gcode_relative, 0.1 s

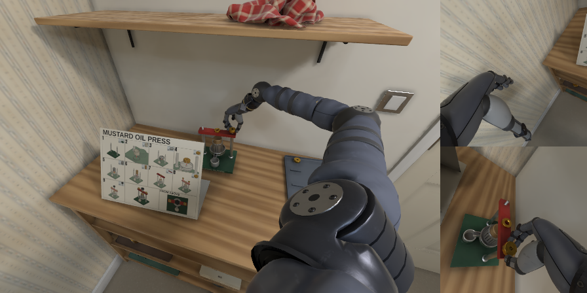R 520 -590 195, 0 0 -100, 99 10 0, 23, tips 14 28 124, 24 67 125, 6 64 125, -10 43 56, -22 42 51. L 555 254 428, 0 0 -100, -100 0 0, 96, tips 15 12 123, 21 -106 124, 4 -106 125, -13 -107 122, -28 -104 102. Base. Head -47 41. Camera 107 -61 668, 51 -55 -66, -73 -68 0

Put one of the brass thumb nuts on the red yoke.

T1 G91 G1 X-0.4 Y-0.1 Z0.0 A0.0 B0.0 C-7.7 S7.8
